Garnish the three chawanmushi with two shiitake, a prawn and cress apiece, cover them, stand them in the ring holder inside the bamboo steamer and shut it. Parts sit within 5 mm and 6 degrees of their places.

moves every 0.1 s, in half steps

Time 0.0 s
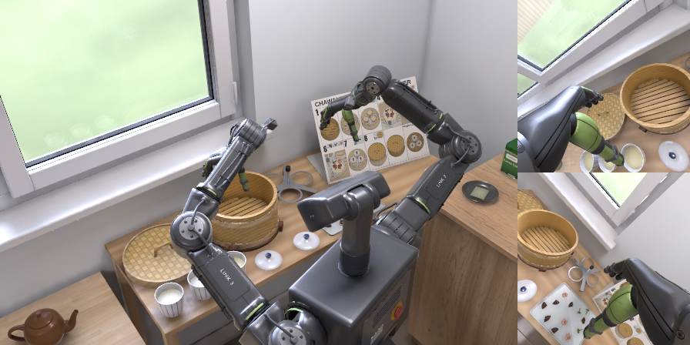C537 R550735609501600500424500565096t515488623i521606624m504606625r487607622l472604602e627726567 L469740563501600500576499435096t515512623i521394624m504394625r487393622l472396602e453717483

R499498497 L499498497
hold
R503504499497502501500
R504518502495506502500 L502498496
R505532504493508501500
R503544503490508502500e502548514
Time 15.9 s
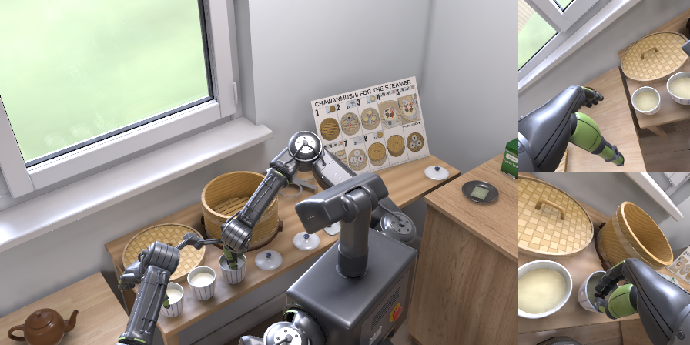C537 R468799541501600495485505599009t515534624i524557625m506558626r490541563l479539557e523721567 L420769489500600500576500434096t515512623i521394624m504394625r487393622l472396602e429741400

R504500502470500493500
R502498501468500492500
R503498499470500493500
R503496499477500496500
R502498501487500499500
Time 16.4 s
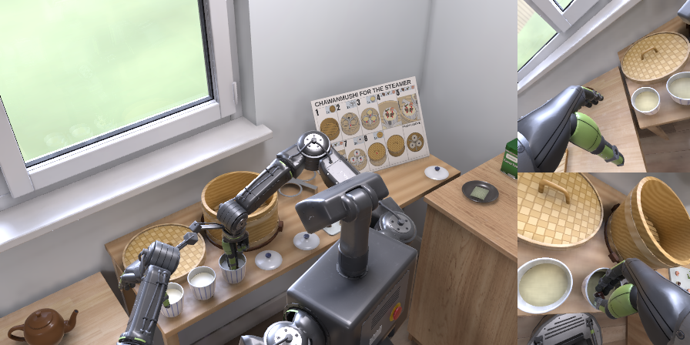C537 R468799540506595469487532594008t515534624i524557625m506559626r490541563l479539557e529727575 L420768489500600500576500434096t515512623i521394624m504394625r487393622l472396602e429741400

Rt500501500i500499500
R504496502t500499500i500499500m500499500
Rt500498500i500502500m500502500
hold
hold
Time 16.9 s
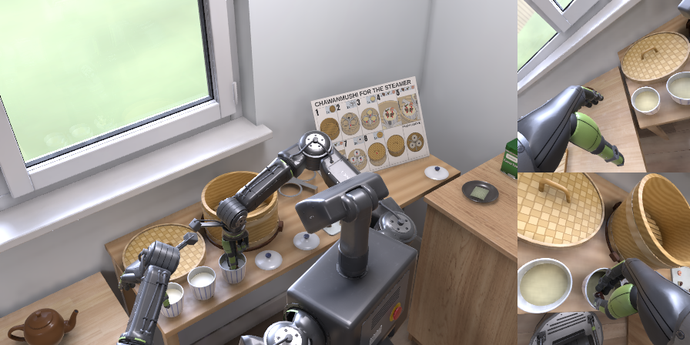C537 R468799540507594467487533593011t515533624i524558625m506560626r490541563l479539557e530727575 L420768489500600500576500434096t515512623i521394624m504394625r487393622l472396602e429741400

hold
R502486501e500486496
R502464501
R505434502502498501500t500501500i500501500m500501500r500500501l500500501
R513408510502492501500t500501500r500500502
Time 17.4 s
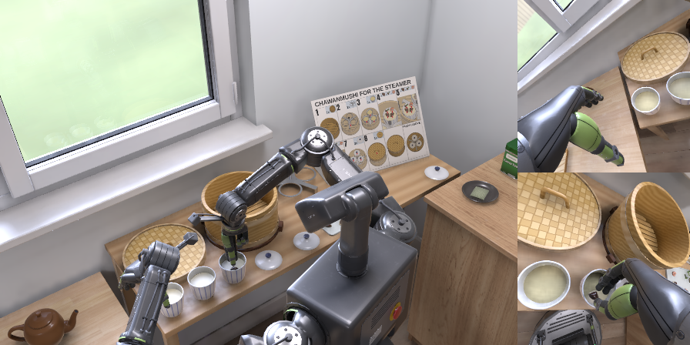C537 R468791541507594468486533593012t515532624i524559625m506561626r490541563l478539558e531722575 L420769489500600500575500434096t515512623i521394624m504394625r487393622l472396602e429741400

R527398523502480501500t500496500i500506500m500505499l500500502
R548410544504464502500r500500502
R569436562505450502500e599486538
R581468574507442503500r500499501e618506544
R587490579506436505500e630534548
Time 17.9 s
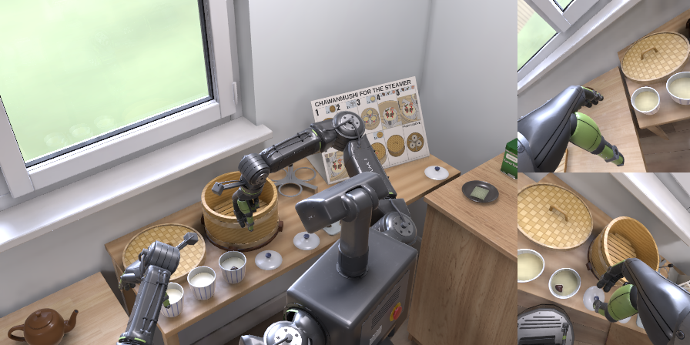C537 R483772554515596476452528583021t515529624i524565625m506566625r490541566l478539559e555717583 L421769489500600500575500434096t515512623i521394624m504394625r487393622l472396602e429741400

R587502579506434505500e637552542
R589506580507434508500e640560526
R589508580506434507500e642566511
R590508578505434509500e637566494
R591508580503434508500
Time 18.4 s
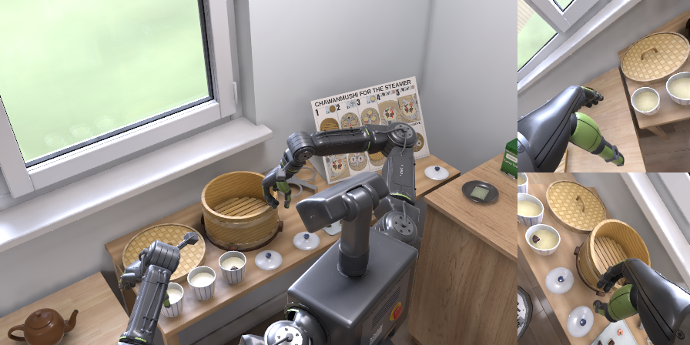C537 R507774577518598492411520540022t515529624i524565625m506566625r490540566l478539559e594733588 L421768489500600500576500434096t515512623i521394624m504394625r487393622l472396602e429741400

R591506580503434508500
R589506580502432510500
R589506580500432509500
R589508580499434508500
R589508580499434508500
